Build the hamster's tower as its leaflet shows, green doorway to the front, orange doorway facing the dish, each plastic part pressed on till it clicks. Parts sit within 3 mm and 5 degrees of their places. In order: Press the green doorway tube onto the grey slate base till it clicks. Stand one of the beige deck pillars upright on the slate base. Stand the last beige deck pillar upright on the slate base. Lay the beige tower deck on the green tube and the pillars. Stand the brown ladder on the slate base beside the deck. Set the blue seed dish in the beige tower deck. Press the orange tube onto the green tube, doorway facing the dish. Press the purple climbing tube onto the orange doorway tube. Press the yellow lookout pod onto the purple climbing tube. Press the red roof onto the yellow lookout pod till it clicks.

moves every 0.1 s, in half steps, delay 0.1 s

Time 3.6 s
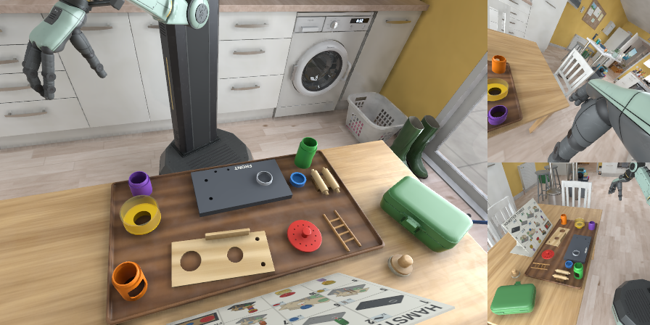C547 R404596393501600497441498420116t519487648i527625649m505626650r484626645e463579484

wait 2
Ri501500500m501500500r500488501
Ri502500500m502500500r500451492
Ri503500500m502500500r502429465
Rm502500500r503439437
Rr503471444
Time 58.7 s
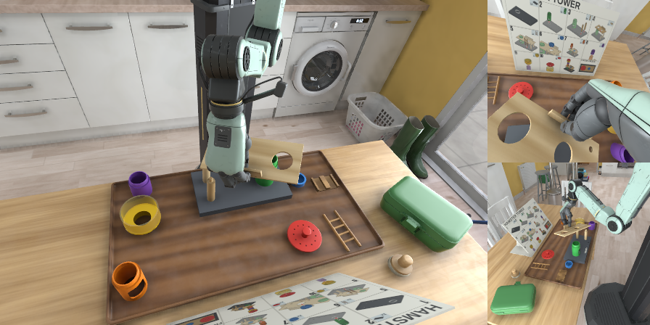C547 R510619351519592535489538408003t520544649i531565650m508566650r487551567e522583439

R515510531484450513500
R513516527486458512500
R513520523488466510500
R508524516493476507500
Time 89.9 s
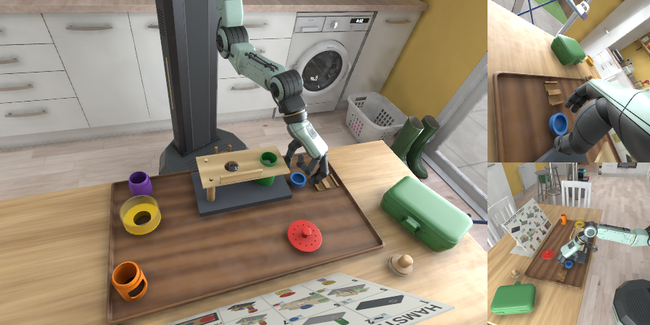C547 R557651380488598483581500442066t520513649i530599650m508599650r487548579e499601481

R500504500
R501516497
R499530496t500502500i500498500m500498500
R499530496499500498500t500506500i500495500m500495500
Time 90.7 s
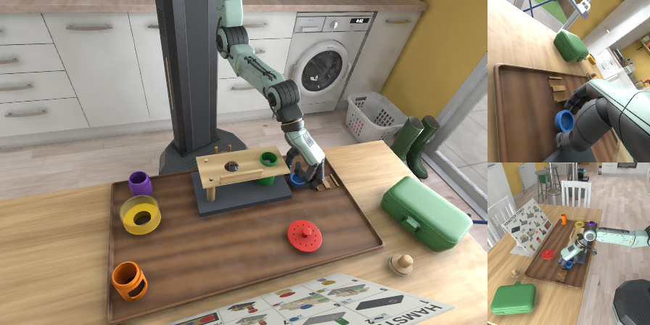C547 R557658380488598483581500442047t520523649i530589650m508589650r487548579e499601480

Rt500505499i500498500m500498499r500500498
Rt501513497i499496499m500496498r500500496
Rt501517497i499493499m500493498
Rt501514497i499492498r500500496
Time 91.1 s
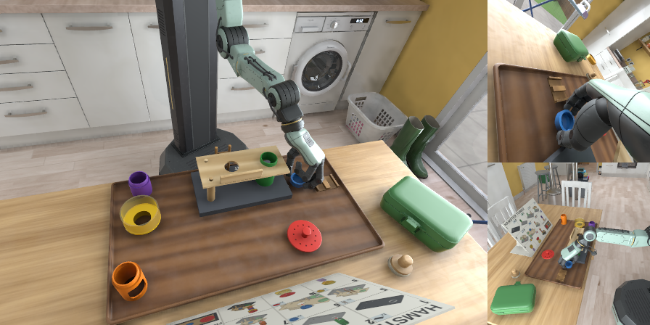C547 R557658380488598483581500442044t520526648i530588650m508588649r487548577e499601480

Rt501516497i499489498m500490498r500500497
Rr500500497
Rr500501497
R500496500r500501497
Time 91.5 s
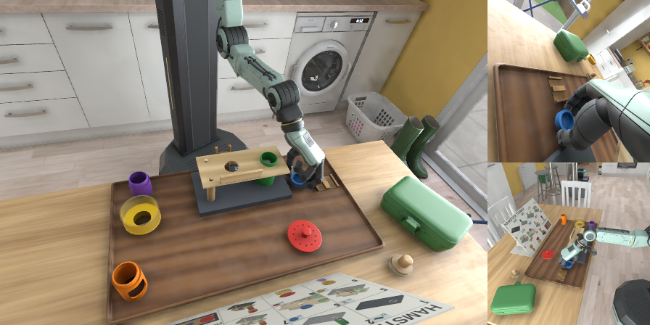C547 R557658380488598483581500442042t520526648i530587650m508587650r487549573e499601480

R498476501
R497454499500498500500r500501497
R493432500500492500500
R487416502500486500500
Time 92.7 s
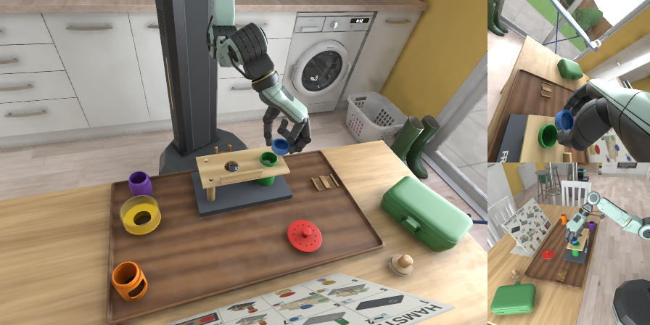C547 R530620376497598479598499482042t520525648i530587650m508586650r487552568e488596466

R403504475503476501500
R414512478503480501500
R431524483501486502500
R450532490501490502500
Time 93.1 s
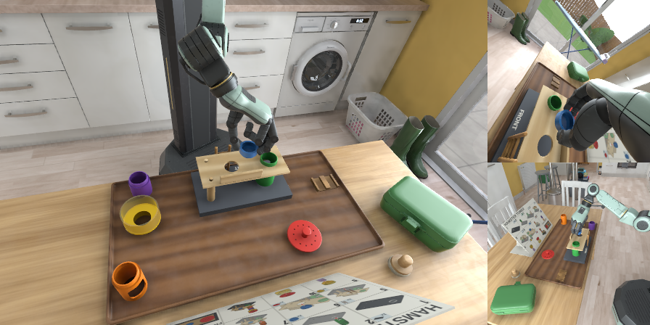C547 R509622371501598479600499500042t520525648i530587650m508586650r487552568e480592459

R471534493
R486532497
R496520501
R498506501
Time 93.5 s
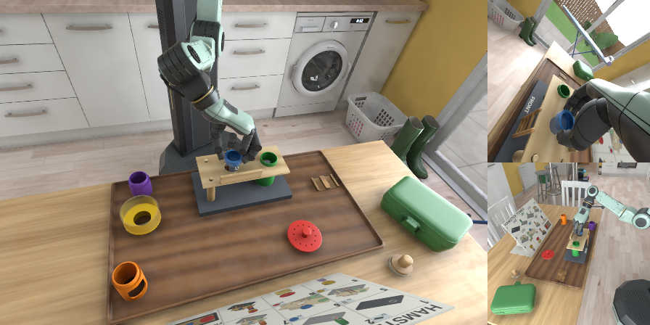C547 R504629370501598480600499503042t520525648i530587650m508586650r487552568e479592459

R500498500498500501500
hold
R500500500
R499504498
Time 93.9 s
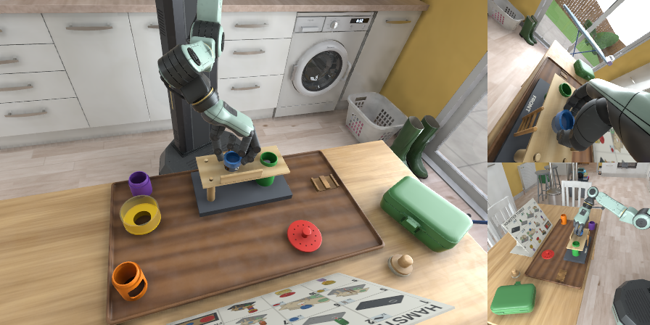C547 R504629370501598479600500503042t520525648i530587650m508586650r487552568e479592459

R498508497
R499510498
R498510501
R498512501
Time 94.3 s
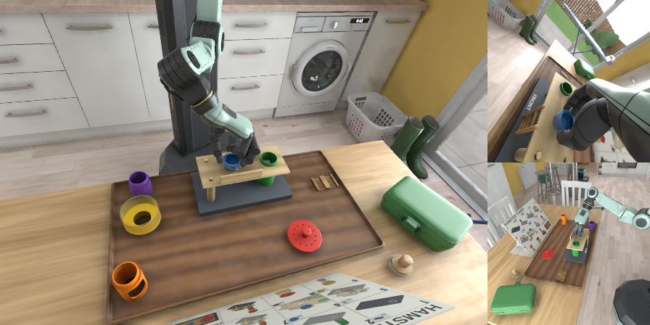C547 R503631369501598479600500503042t520525648i530587650m508586650r487552568e479592459

R500512500
R500510500
R500506500
hold
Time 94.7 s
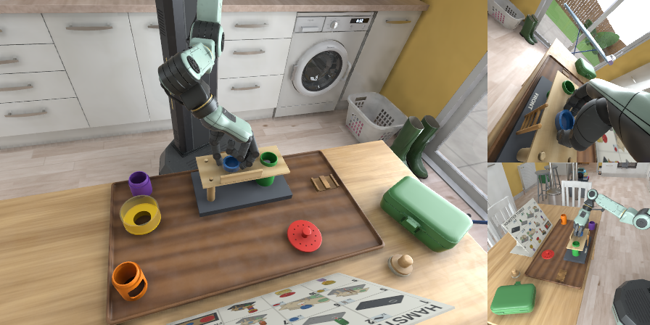C547 R503633369501598479600500503042t520525648i530587650m508586650r487552568e479592460

hold
Rt500509499i500495500m500495499
R502500499t500501500i500499500m500499500
Rt500499500i500501500m500501500
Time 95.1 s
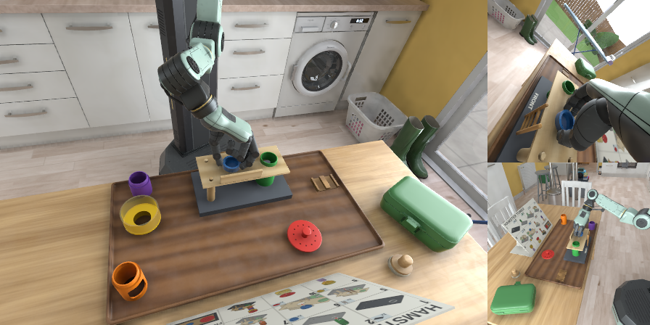C547 R503633369501598479600500503043t520525649i530587650m508586650r487552568e478592460

hold
R500500500i500502500m500501500
Rt500500499i500502500m500502500
Rt500497500i500505500m500504500
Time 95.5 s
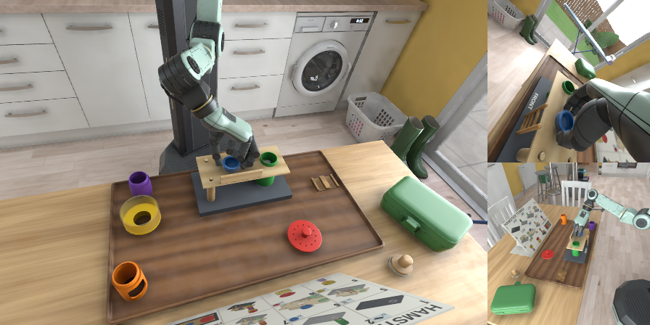C547 R503633369501598479600500503046t520523649i531588650m508588650r487552568e479592460

Rt500496500i500505500m500504500
Rt500497500i500505500
Rt500499500m500501500
hold
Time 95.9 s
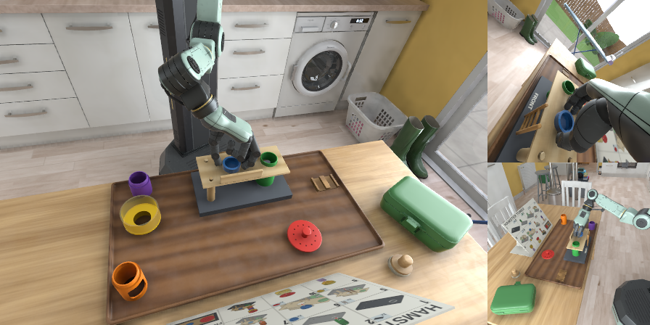C547 R503633369501598479600500503054t520520649i531593650m508592650r487552568e479592460

Ri500499500
hold
Ri500498500
R498496501t500498500i500501500m500502500r500499503
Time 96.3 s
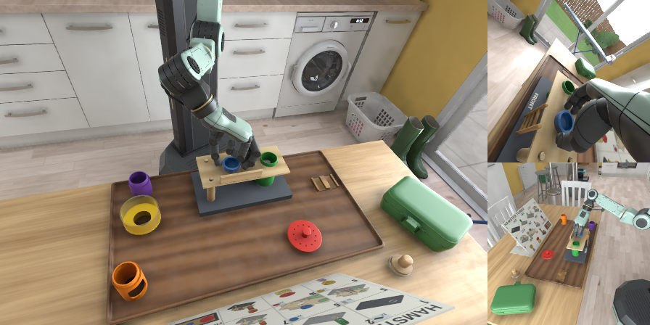C547 R503633369501598479600500503054t520520648i531593650m508592650r487552568e479592460

R494478502t500495500i500506500m500506500r500498506
R484456498t500491500i500509500m500509500r500499506
R463442491497500499500t500491500i500508500m500509500r500499506
R440436484494502499500t500494500r500499506
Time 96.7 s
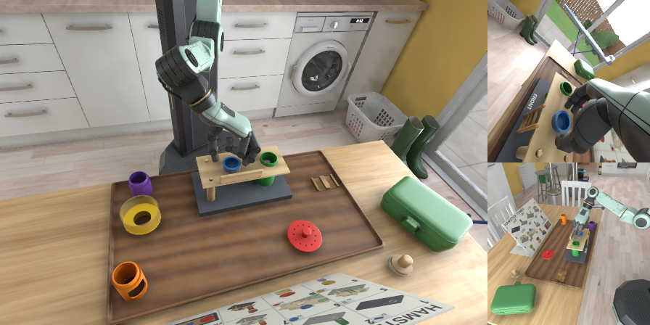C547 R501626369501598478600500503067t520514649i531599650m509599650r487550573e477591458

R419440474493504500500r500498505
R404448467491506501500
R398460461488506500500
R396468458487506499500r500500501
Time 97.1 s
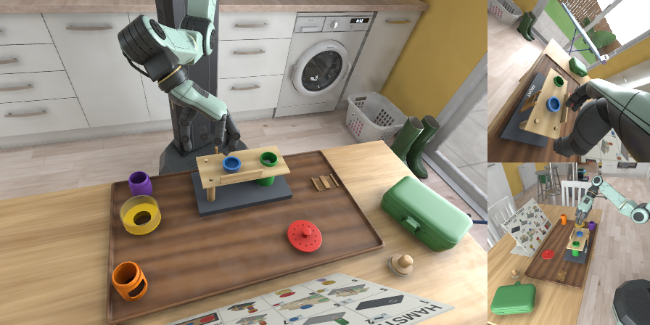C547 R481614363500596472600500499074t520510649i531602650m509603650r487549579e467586452

R395476456487506502500
R392480456487508502500
R392482456487508502500
R395482456485506503500
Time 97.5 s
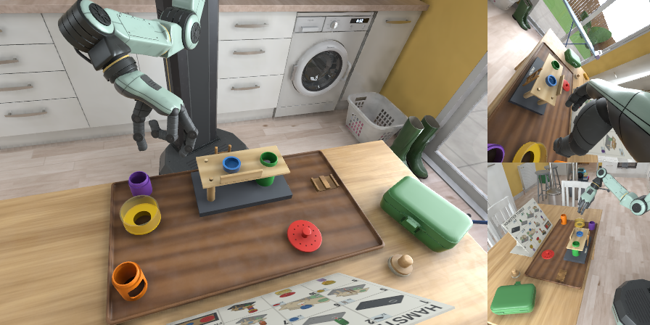C547 R460609354499593464600499495074t520509648i531602650m509603650r487549580e459581449

R399480459487506502500
R400480460489506502500
R410482465491506504500
R423484469492504503500
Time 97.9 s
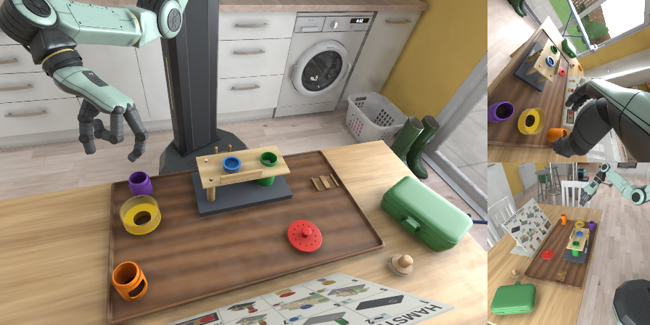C547 R437605345497589455600499491075t520509648i531602650m509603650r487549580e446570443

R436486475494502502500
R449488481
R472492490
R492496495
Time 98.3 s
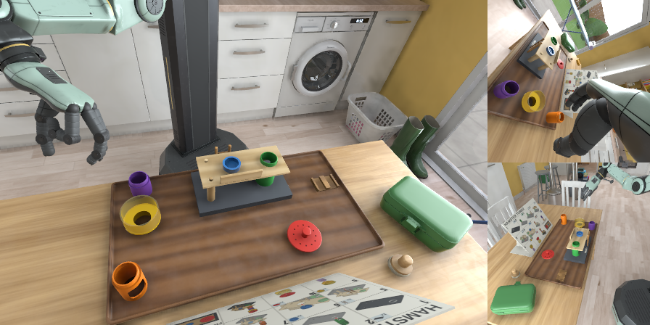C547 R421602339495587452599499489075t520509648i531602650m509603650r487549580e437558438

hold
hold
hold
hold
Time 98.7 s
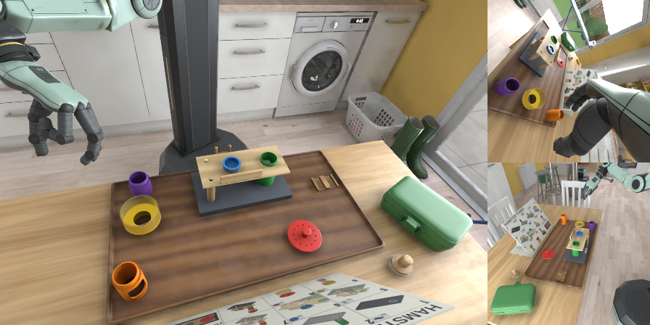C547 R420601339495587452599500489075t520509648i531602650m509603650r487549580e437558438

B503500500
B511500500
B523500500
B535500500
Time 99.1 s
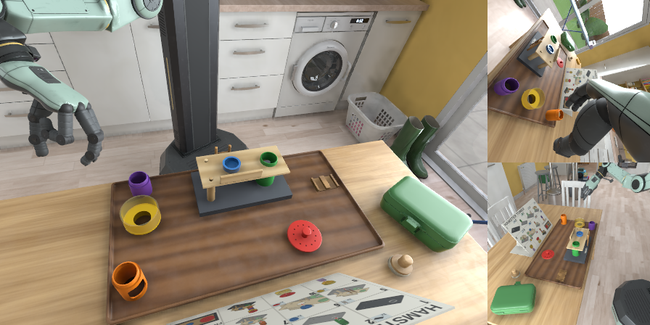C547 R422601337495587451599500489075t520509648i531602650m509603650r487549580e440558435

B544500500
B550500500
B554500500
B554500500
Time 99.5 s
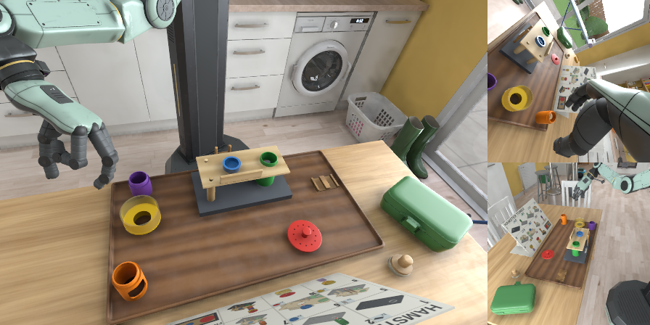C547 R434602323495587452599500489075t520509648i531602650m509603650r487549580e450558423

B551500500
B546500500
B538500499
B527500499
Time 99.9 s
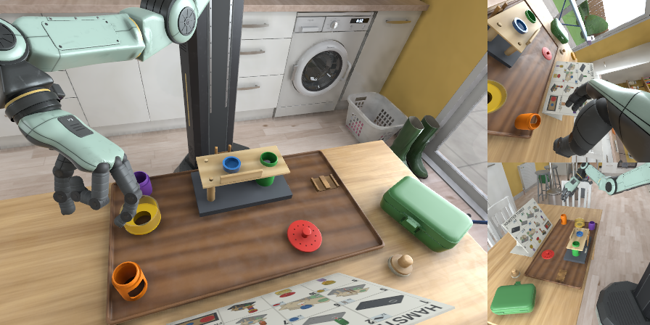C547 R448602305495587452599500489075t520509648i531602650m509603650r487549580e464558405

B515500500
hold
hold
hold
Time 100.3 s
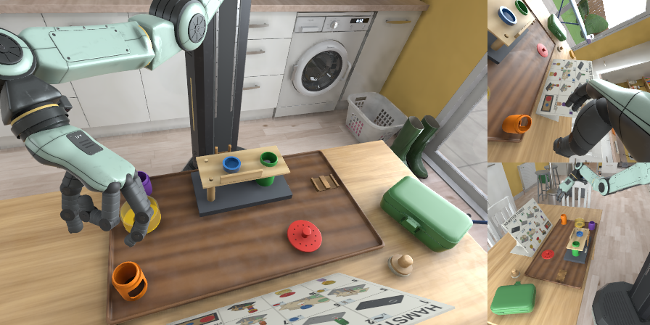C547 R453602299494587452599500489075t520509648i531602650m509603650r487549580e469558399

hold
hold
R502502499
R498510501e500512500
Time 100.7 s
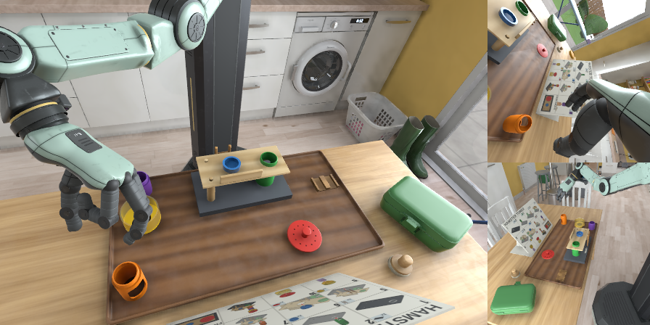C547 R453601299495587452599500489075t520509648i531602650m509603650r487549580e469558399

R498524501e500526500
R500538500e500538500
R502546499e500542500
R500552500e501544502
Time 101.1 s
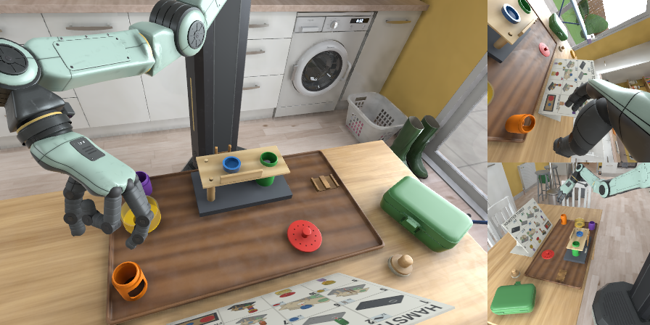C547 R452608299495587452599500489075t520509648i531602650m509603650r487549580e469566399

R501548502e501544502
R501542502e500542500
R500538500e500540500
R500538500e500540500
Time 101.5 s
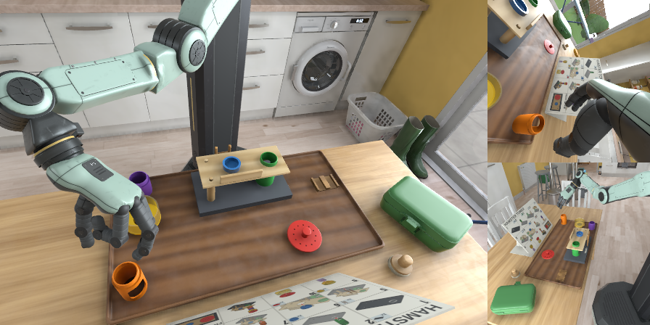C547 R453618300495587452599500489075t520509648i531602650m509603650r487549580e469573399

R500538500e500540500
R500540500e500540500
R500540500e500540500
R500538500e500540500
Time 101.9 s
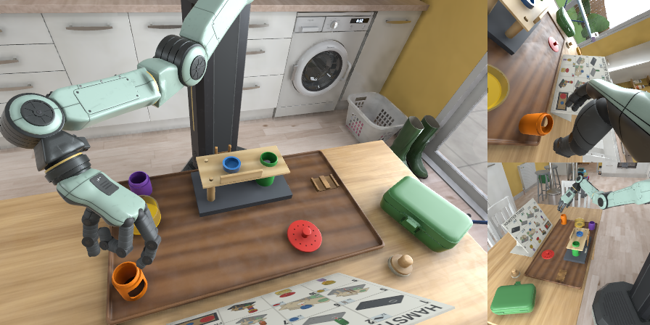C547 R452627300495587452599500489075t520509648i531602650m509603650r487549580e469582399

R500538500e500540500
R500534500e500540500
R501522502e500536500
R501508502
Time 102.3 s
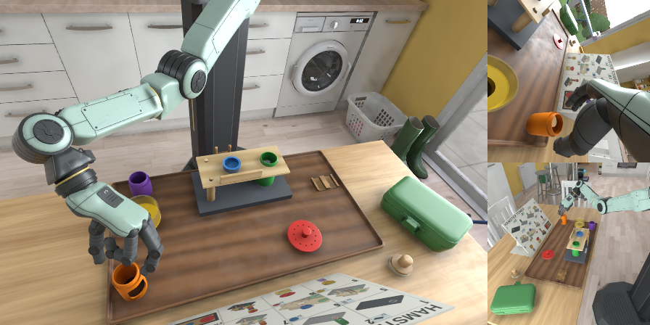C547 R452635299495587452599500489075t520509648i531602650m509603650r487549580e469591399

hold
R500500500
hold
hold
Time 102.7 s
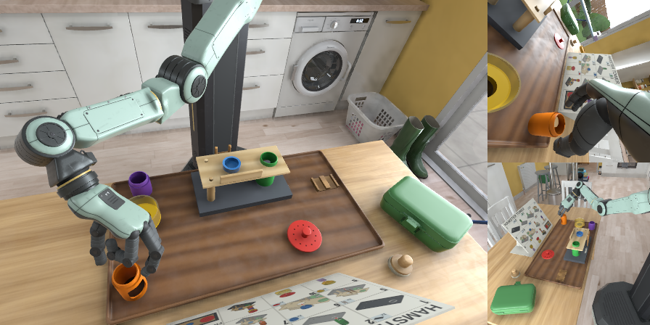C547 R453636300495587452599500489075t520509648i531602650m509603650r487549580e469593399

R499516496
R500530493
R500536493
R500536493t500503500i500498500m500498500
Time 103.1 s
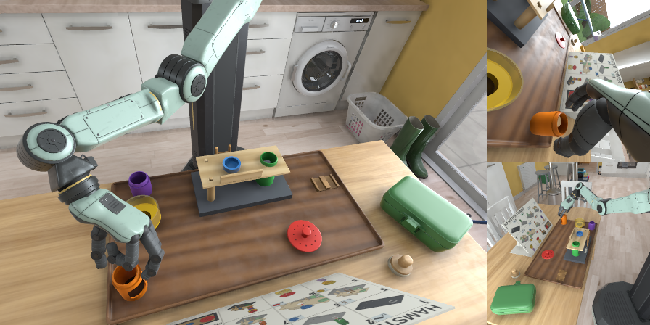C547 R452640298495587452599500489075t520509648i531602650m509603650r487549580e469591398

R500530493t500506500i500494500m500495500
R499520496t500509500i500491500m500491500
R499510498t500511500i500489500m500489500
Rt500511500i500489500m500489500
